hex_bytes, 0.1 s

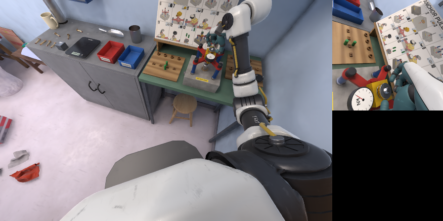R 240 373 543, 12 99 5, -45 1 90, 27, tips 16 18 107, 16 76 108, 6 43 73, -10 42 63, -22 41 57. Base. Camera 1384, 2 89 46, 100 -2 0

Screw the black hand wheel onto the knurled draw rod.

8007FC7F4800800800B8D8008008008008008008008008008008008007FB7F2813800800800
